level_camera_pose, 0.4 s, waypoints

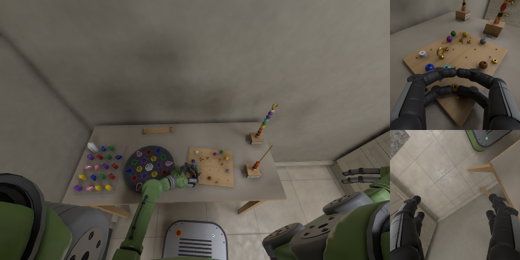R 646 593 158, 0 100 0, -83 0 56, 126, tips 18 -74 147, 18 74 147, -18 74 147, -18 -74 147. L 0 783 294, 69 53 49, 58 0 -81, 0, tips 18 9 130, 18 -5 130, -18 -12 131, -18 13 131. Base. Camera 812, 0 81 58, 100 0 0
R662648289500600500417500556126t500500500i500500500m500500500r500500500 L500696323569553549558500419000t500500500i500500500m500500500r500500500 B500500500

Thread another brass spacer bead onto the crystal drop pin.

L502683324569553549558500419000t500499500i500502499m500503498r500497498
